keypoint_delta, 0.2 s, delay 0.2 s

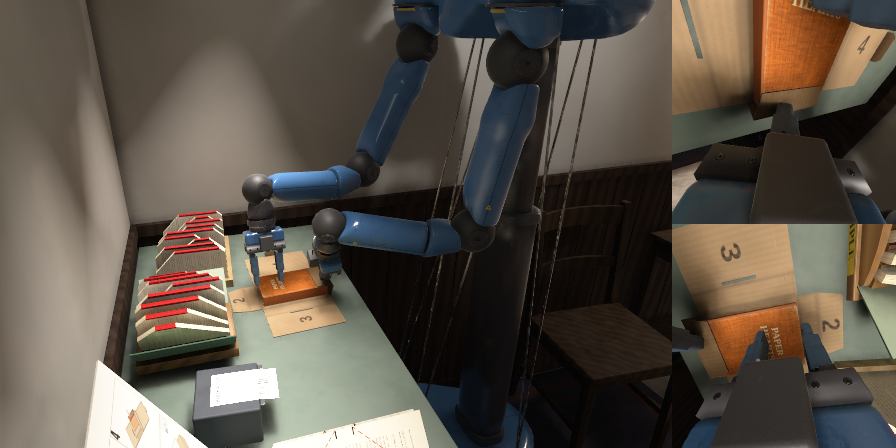R -176 624 1074, 8 97 -23, -95 1 -32, 50. L -36 636 1107, -7 85 52, -27 -52 81, 0. Base. Camera 680, 0 41 91, 100 1 0

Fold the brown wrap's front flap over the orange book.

R483497510492504523500507526 L544504531500498503503502495 B500500500
